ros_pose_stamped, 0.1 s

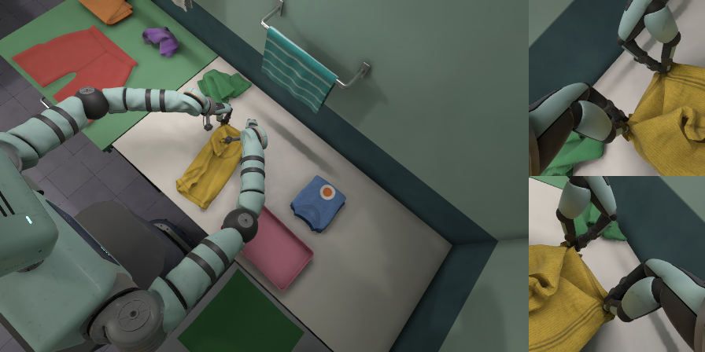R 665 -14 52, -6 10 -99, 86 50 0, 0, tips 13 28 104, 17 32 102, 4 37 105. L 650 83 53, -2 -12 -99, -98 21 0, 0, tips 12 -32 103, 18 -38 104, 4 -37 104. Base. Camera 281 -307 1037, 29 13 -95, 65 -75 10
right_pose: {position: {x: 0.6654, y: -0.0141, z: 0.0524}, orientation: {x: -0.498, y: -0.865, z: -0.029, w: 0.052}}
right_gripper: {position: 0.0000}
right_thumb: {thumb_x: 0.0129, thumb_y: 0.0279, thumb_z: 0.1036}
right_index: {index_x: 0.0169, index_y: 0.0324, index_z: 0.1016}
right_middle: {middle_x: 0.0037, middle_y: 0.0371, middle_z: 0.1046}
left_pose: {position: {x: 0.6502, y: 0.0832, z: 0.0529}, orientation: {x: 0.628, y: -0.776, z: 0.038, w: 0.047}}
left_gripper: {position: 0.0000}
left_thumb: {thumb_x: 0.0125, thumb_y: -0.0321, thumb_z: 0.1033}
left_index: {index_x: 0.0180, index_y: -0.0381, index_z: 0.1041}
left_middle: {middle_x: 0.0040, middle_y: -0.0367, middle_z: 0.1037}
base: {forward: 0.0000, left: 0.0000, turn_left: 0.000}

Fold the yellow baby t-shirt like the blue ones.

right_pose: {position: {x: 0.6646, y: -0.0145, z: 0.0513}, orientation: {x: -0.498, y: -0.865, z: -0.029, w: 0.052}}
right_thumb: {thumb_x: 0.0172, thumb_y: 0.0611, thumb_z: 0.0862}
right_index: {index_x: 0.0136, index_y: 0.0161, index_z: 0.0897}
right_middle: {middle_x: 0.0048, middle_y: 0.0262, middle_z: 0.0973}
left_pose: {position: {x: 0.6502, y: 0.0832, z: 0.0524}, orientation: {x: 0.628, y: -0.776, z: 0.038, w: 0.048}}
left_gripper: {position: 0.0005}
left_thumb: {thumb_x: 0.0176, thumb_y: -0.0643, thumb_z: 0.0844}
left_index: {index_x: 0.0135, index_y: -0.0149, index_z: 0.0891}
left_middle: {middle_x: 0.0047, middle_y: -0.0278, middle_z: 0.0973}
base: {forward: 0.0000, left: 0.0001, turn_left: 0.000}
